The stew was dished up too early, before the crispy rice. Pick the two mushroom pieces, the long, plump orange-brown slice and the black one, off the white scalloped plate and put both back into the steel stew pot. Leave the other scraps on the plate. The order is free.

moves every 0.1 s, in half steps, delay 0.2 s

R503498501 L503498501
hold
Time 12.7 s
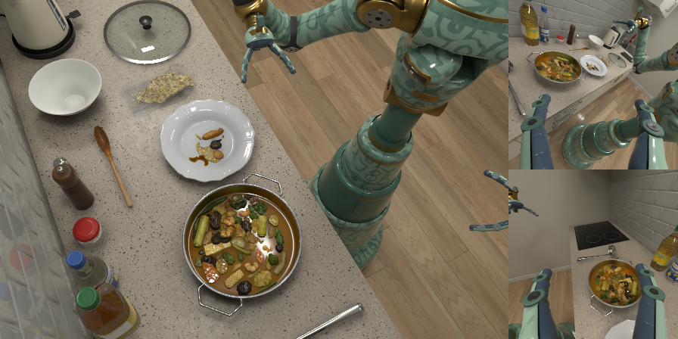C562 R512660387525530408403502474083t500451596i500549597e532697451 L604662324420543543529464589083t500550596i500451597e676674346

L502498504
R502498504
hold
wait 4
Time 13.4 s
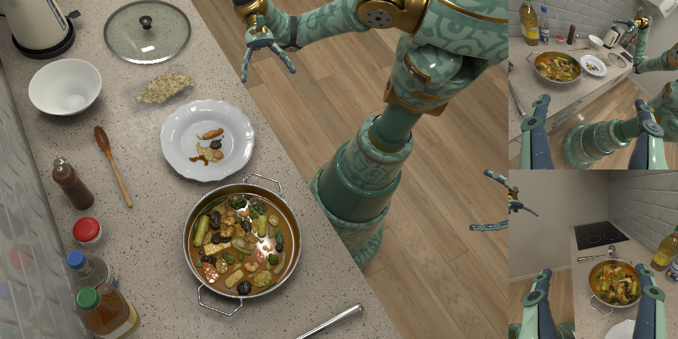C562 R512660387525530408403502474083t500451596i500549597e532697451 L604662324420543543529464589083t500550596i500451597e676674346

R501502502t500501500i500499500
R499512503502502499500t500508499i500489497
R496524506504504500500t500512496i500488496
R489544511509506501500t500511494i500489493
R483564516513508501500t500510492i500488490
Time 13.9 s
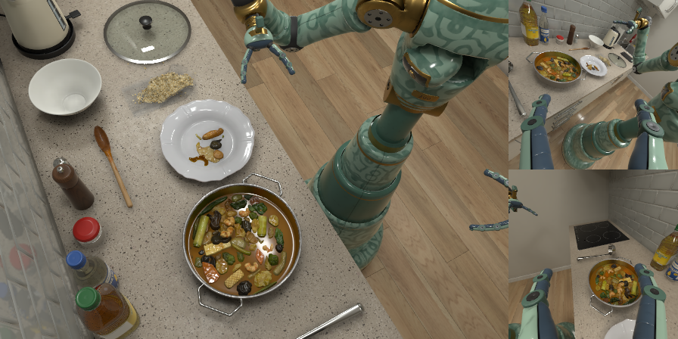C562 R511662387524531408403503475077t500455597i500542597e533698452 L604662324420543543529464589083t500550596i500451597e676674346

R475580519520512501500t500513491i500489491
R470592523524516501500t500511493i500490494
R469598525527518502500t500508496i500497497
R469598525529518501500i500497499
R469596524530518501500
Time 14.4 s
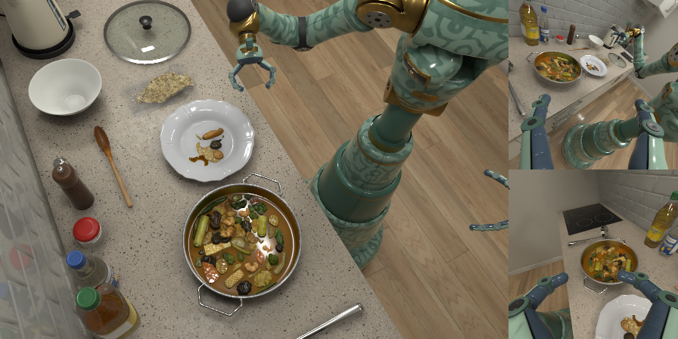C562 R505683392514546412401505487041t500474585i500525585e543701457 L604662324420543543529464589083t500550596i500451597e676674346

R469598524530520501500
R470598523531520502500
R470598521531520502500e511506500
R471598518529518501500e508508493
R472598516529518501500e504508488
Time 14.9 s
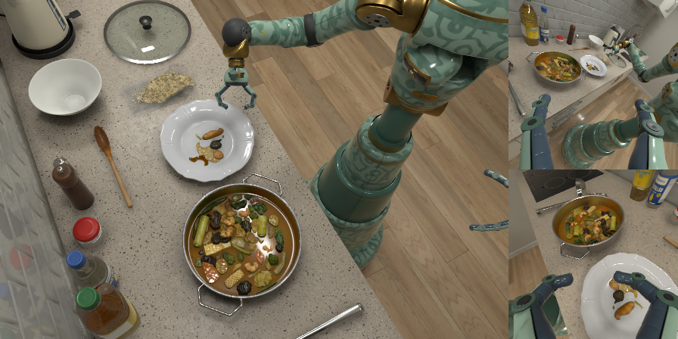C562 R496710398499569428400505506037t500476585i500523585e547701460 L604662324420543543529464589083t500550596i500451597e676674346

R474600515527518502500e500508485
R475600512524516501500e496510480
R480590508518512501500e495510476
R484574502513508501500e494508474
R490554502
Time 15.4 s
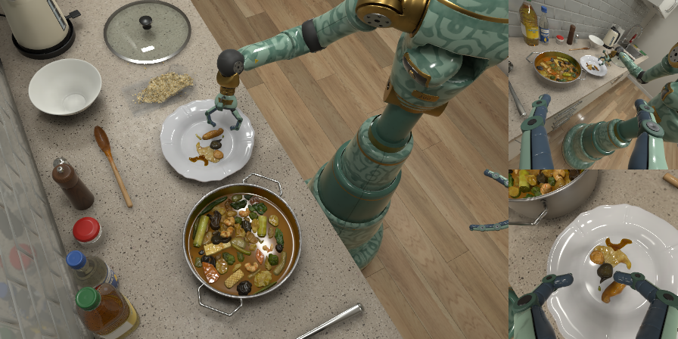C562 R488738402489585448402501522036t500476585i500523585e547704456 L604662324420543543529464589083t500550596i500451597e676674346

R494534502
R498514501
hold
hold
hold
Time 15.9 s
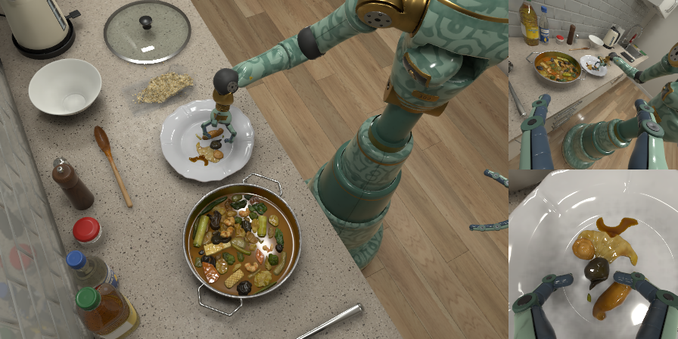C562 R486749402487587452403500525036t500476585i500523585e546705453 L604662324420543543529464589083t500550596i500451597e676674346

hold
R503498503
hold
hold
R501498502
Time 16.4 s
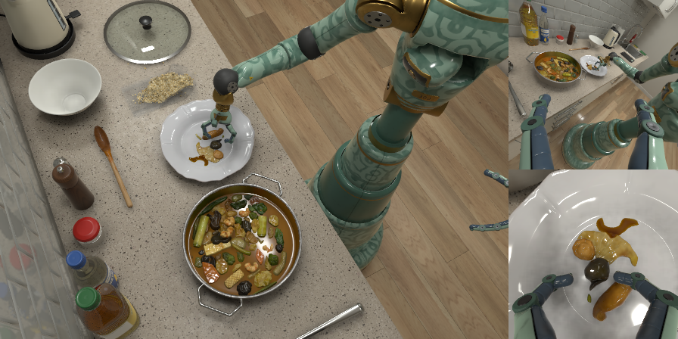C562 R486749402487587452403500525036t500476585i500523585e547705453 L604662324420543543529464589083t500550596i500451597e676674346

hold
hold
R497504499
R494512496500498500500
R494522496
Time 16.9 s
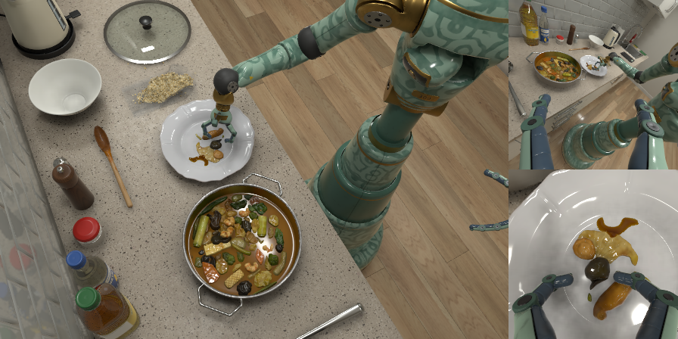C562 R486749402487587452403500525036t500476585i500523585e546705453 L604662324420543543529464589083t500550596i500451597e676674346

R497526499500498500500
R500520500
R501514502
hold
R503500501
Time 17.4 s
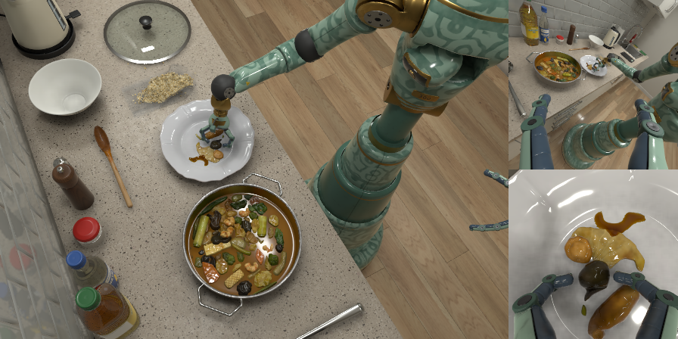C562 R485754401488587452403500523036t500476585i500523585e545705450 L604662324420543543529464589083t500550596i500451597e676674346

hold
hold
hold
Rt500503500i500495500
hold
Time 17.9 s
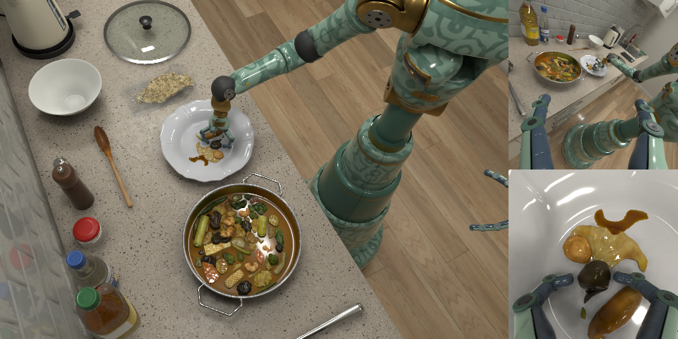C562 R485755401488587452403500523036t500476584i500523584e545705450 L604662324420543543529464589083t500550596i500451597e676674346

Rt500503500
Rt500503500i500495500
hold
Rt500501500
Rt500499500
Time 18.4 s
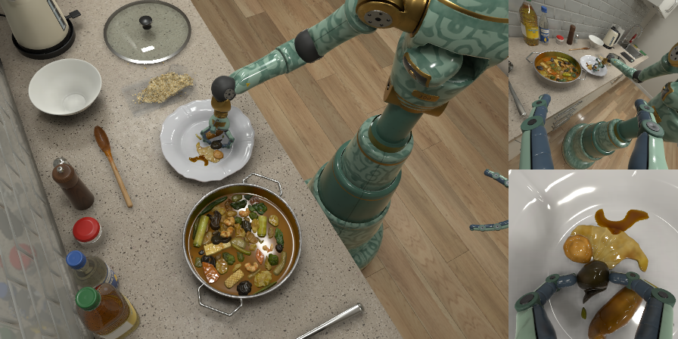C562 R485755401488587452403500523028t500480584i500518584e545705450 L604662324420543543529464589083t500550596i500451597e676674346

Ri500498499
Rt500501500i500497499
Rt500502500
hold
hold
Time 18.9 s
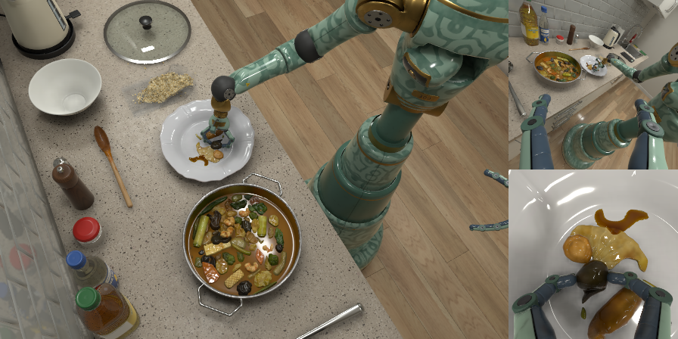C562 R485755401488587452403500523027t500479584i500517584e545705450 L604662324420543543529464589083t500550596i500451597e676674346

R501496502
hold
R501494502
R501490502
R501484502
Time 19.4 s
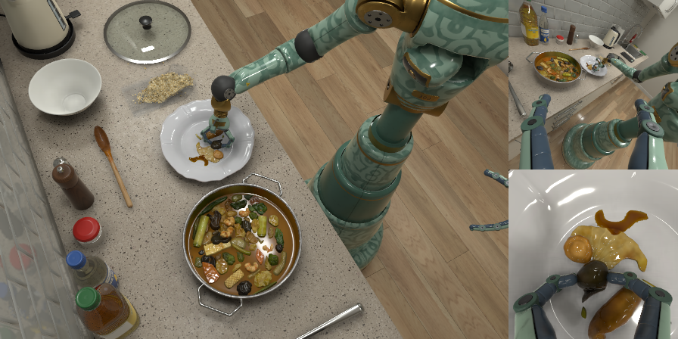C562 R485754401488587452403500523027t500480584i500517584e545705451 L604662324420543543529464589083t500550596i500451597e676674346

R501478502e501500502
R501470502e501500502
R503468501
R503478501
hold
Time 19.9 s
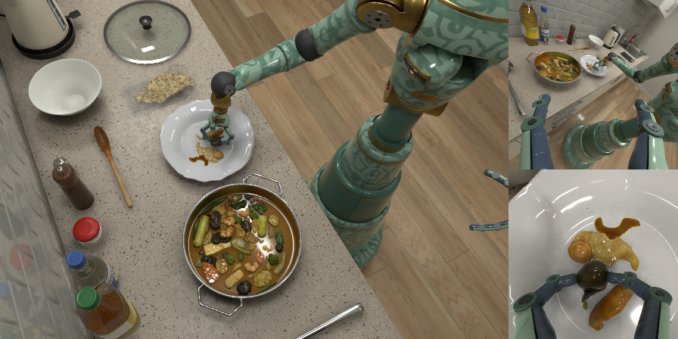C562 R485749401488587452403500523026t500480585i500517584e545704452 L604662324420543543529464589083t500550596i500451597e676674346

hold
hold
R502486499
R504472494
R510458477498504501500
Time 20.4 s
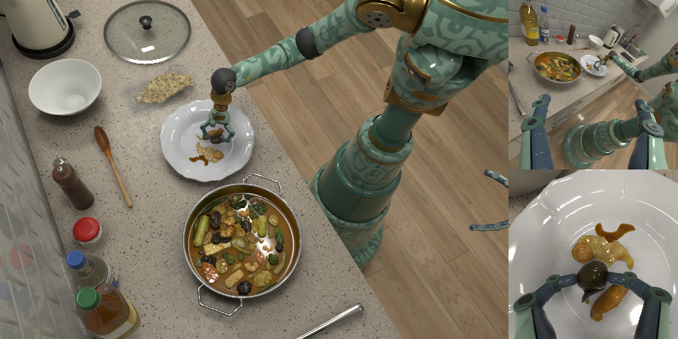C562 R485747401488587452403500523026t500480585i500517584e545704452 L604662324420543543529464589083t500550596i500451597e676674346

R519448456498508501500
R529450432497512499500e502514469 L503500501
R533460416497516499500e506520450
R538472407498520501500e508522441
R539480404498520501500e512522433
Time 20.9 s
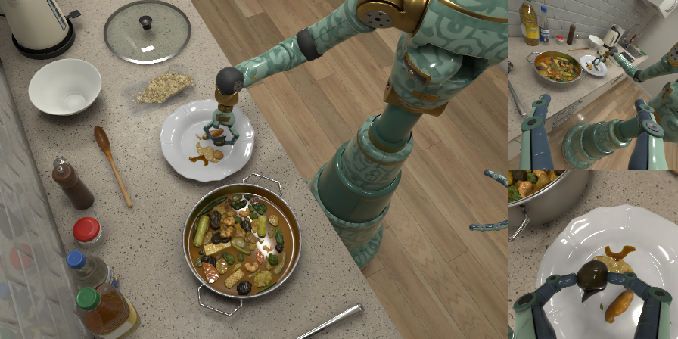C562 R489736389485586451405500530026t500480585i500517584e545706447 L604662324420543543529464589083t500550596i500451597e676674346

R541488404498520501500e515520425
R540496402498520501500e508510430
R540504402498520501500e492500443
R539512404496518502500e476492451
R536524408496514502500e452480461
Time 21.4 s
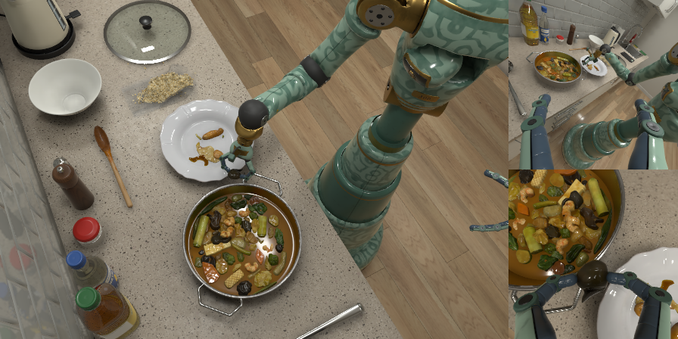C562 R499732362476585454412500547026t500480585i500517584e547710430 L604662324420543543529464589083t500550596i500451597e676674346

R533534416498510501500e436468464
R524542441e449472465
R515542464e473482470
R510532483e487490479
R507520495i500498500e495496489
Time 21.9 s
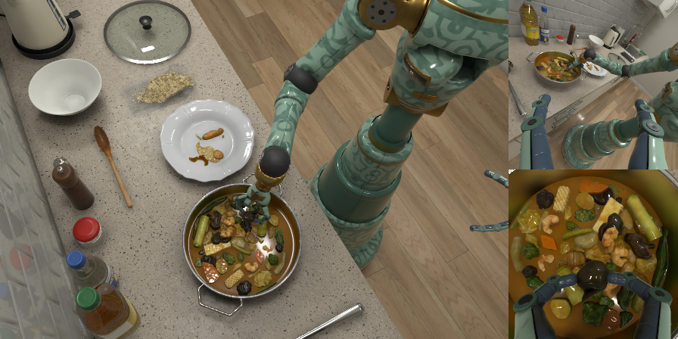C562 R507740342470584455417500556026t500480585i500517584e537705422 L604662323420543543529464589083t500550596i500451597e676674346

R503510501t500501500i500499500
Rt500499500i500501500
Rt500496500i500504500
hold
Rt500498500i500504500
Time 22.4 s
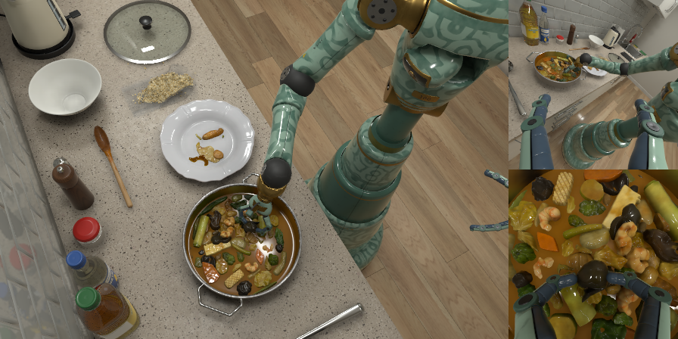C562 R508745339470584455417500555027t500480585i500517585e535704420 L604662324420543543529464589083t500550596i500451597e676674346

hold
Rt500501500
hold
hold
hold
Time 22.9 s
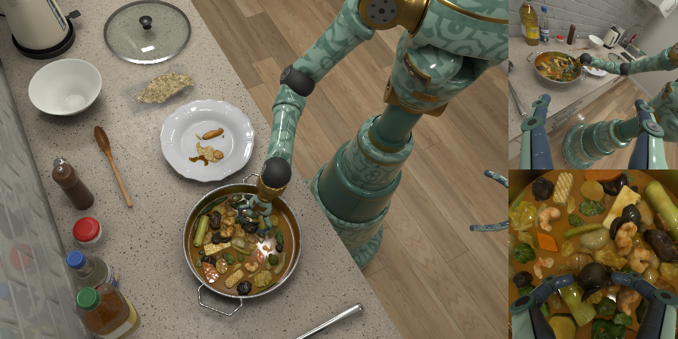C562 R508745339471584455417500555034t500477585i500522585e535704420 L604662324420543543529464589083t500550596i500451597e676674346

R502486504
R499474509
R492464527
R483458548500502500500t500501500i500499500
R474458569500508500500t500502499i500497499
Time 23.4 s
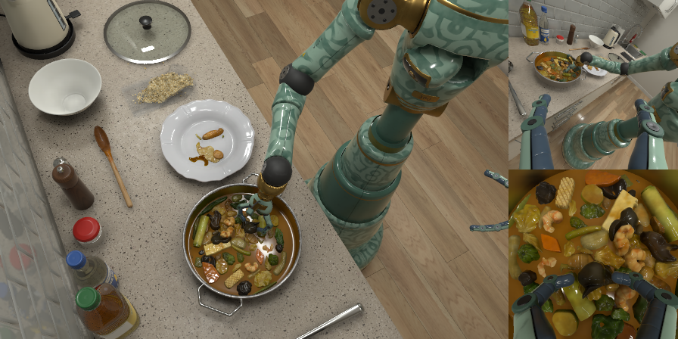C562 R508742340471584455417500555034t500477585i500522585e533703423 L604662324420542543529464589083t500550596i500451597e676674346

R469466584500516500500t500501500i500499500
R468474593498520501500t500502499i500498499e493486574
R467482595499522503500t500501500i500501500e502486575
R467488595499524503500t500500501e507486571
R467494593499524503500t500499501i500501501e513486568
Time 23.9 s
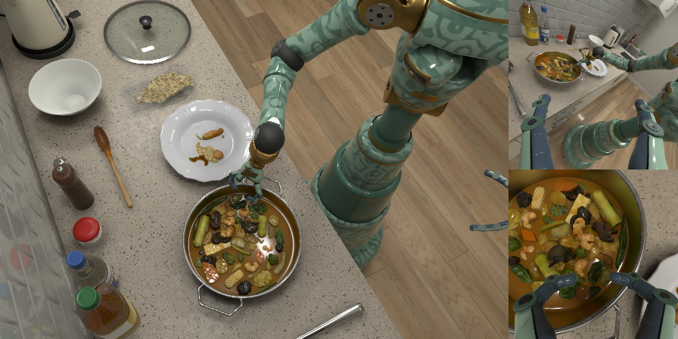C562 R501733358466584458423501563031t500479584i500520584e530699438 L604662324420543543529464589083t500550596i500451597e676674346

R465500594499526503500e519486563
R466504596498526501500e524486559
R467510595498524501500
R468516593499524503500
R468526591501524502500
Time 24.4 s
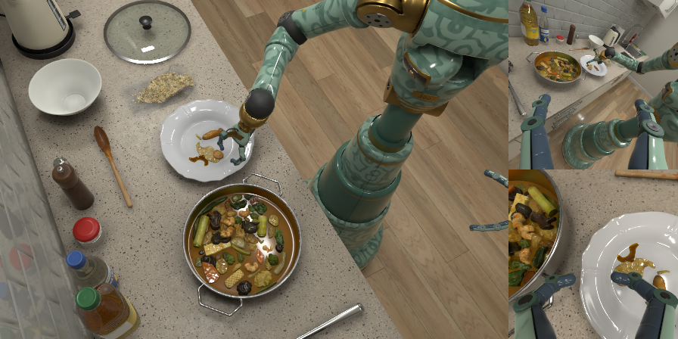C562 R490733386455583467441500581032t500479585i500521585e535694460 L604662324420543543529464589083t500550596i500451597e676674346

R470534586501522502500
R475540573499516503500
R483544554498510501500
R491540532500506500500
R497530514
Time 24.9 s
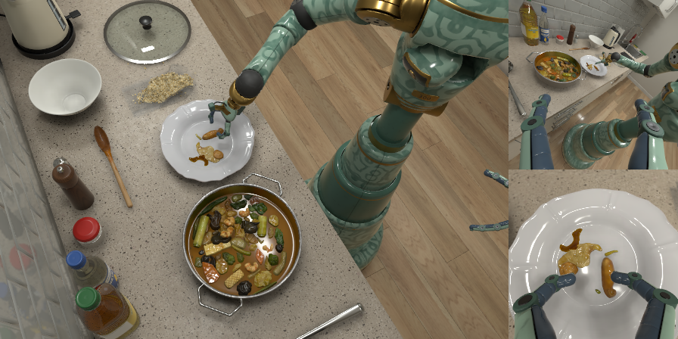C562 R483740406449582475456500590032t500479585i500521585e542693467 L604662324420543543529464589083t500550596i500451597e676674346

R500514504
hold
hold
hold
hold
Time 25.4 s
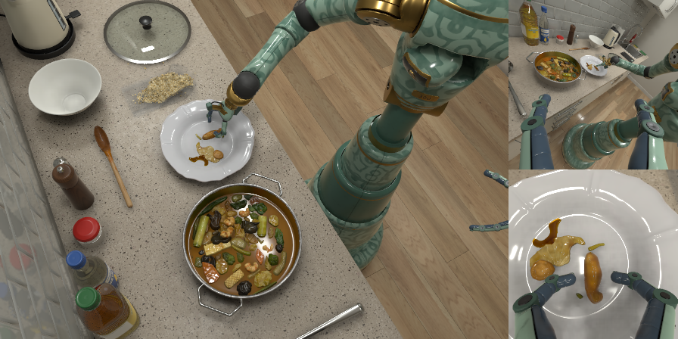C562 R481747411448582476458500591032t500479585i500521585e543694467 L604662324420543543529464589083t500550596i500451597e676674346

hold
hold
hold
R500500500
R499508498
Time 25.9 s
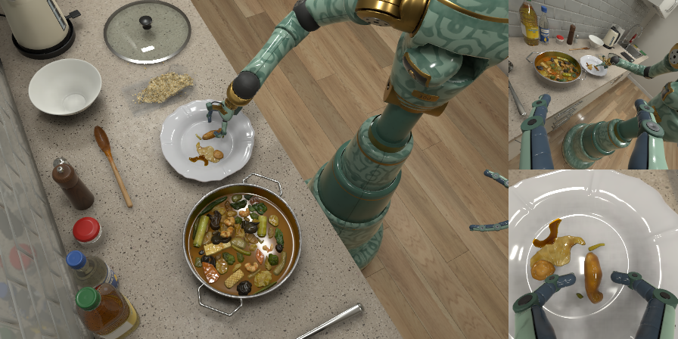C562 R481747411448582476458500591032t500479585i500521585e543694467 L604662324420543543529464589083t500550596i500451597e676674346

R497518499500498500500
R498528501
R498532501500498500500
R500524500
R501516502
